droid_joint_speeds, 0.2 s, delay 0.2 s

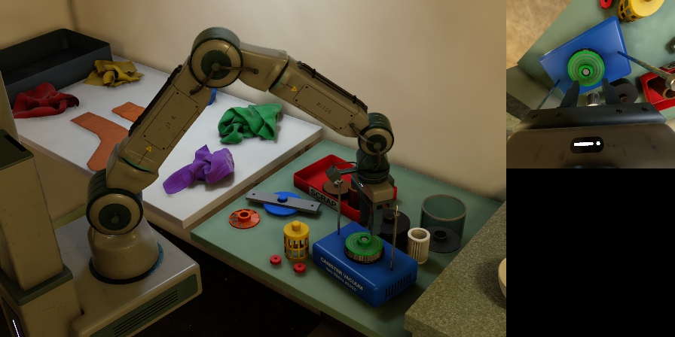R joints 31 33 -11 94 7 53 -19, 483 -348 916, 0 0 -100, 42 91 0, 43. Torso joints 470. Base. Camera -426 -1059 1792, 54 65 -54, 75 -66 -5

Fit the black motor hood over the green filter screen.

[-0.16, 0.38, 0.15, -0.59, -0.10, 0.18, -0.16, 0.65, 0.000, 0.000, 0.000, 0.00]
